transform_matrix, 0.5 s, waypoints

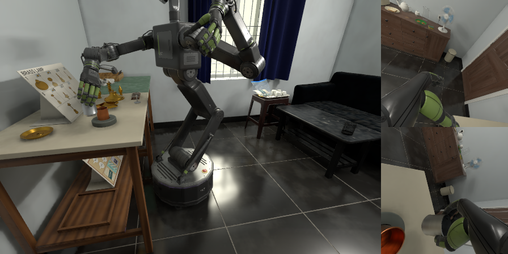R 574 130 923, 48 0 -88, 0 100 0, 48, tips 15 15 124, 21 78 125, 4 77 126, -13 71 122, -28 72 109. L 253 462 1162, 75 -32 -57, -17 -94 30, 96, tips 15 12 123, 21 -106 124, 4 -106 125, -13 -107 122, -28 -104 102. Base. Camera 678 989 1142, -55 -72 -42, -79 62 -1
right matrix: -0.879 -0.003 0.476 0.574 -0.002 1.000 0.003 0.130 -0.476 0.002 -0.879 0.923; gripper: 0.048; thumb: 0.015 0.015 0.124; index: 0.021 0.078 0.125; middle: 0.004 0.077 0.126; ring: -0.013 0.071 0.122; little: -0.028 0.072 0.109
left matrix: 0.636 -0.167 0.753 0.253 0.134 -0.938 -0.321 0.462 0.760 0.305 -0.574 1.162; gripper: 0.096; thumb: 0.015 0.012 0.123; index: 0.021 -0.106 0.124; middle: 0.004 -0.106 0.125; ring: -0.013 -0.107 0.122; little: -0.028 -0.104 0.102
base: 0.000 0.000 0.000

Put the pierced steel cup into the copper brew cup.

right matrix: -0.884 0.015 0.467 0.518 0.016 1.000 -0.002 0.065 -0.467 0.006 -0.884 0.957; gripper: 0.033; thumb: 0.016 0.036 0.120; index: 0.020 0.065 0.123; middle: 0.004 0.067 0.124
left matrix: 0.635 -0.167 0.755 0.253 0.134 -0.938 -0.320 0.462 0.761 0.304 -0.573 1.162
base: 0.000 0.000 -0.001
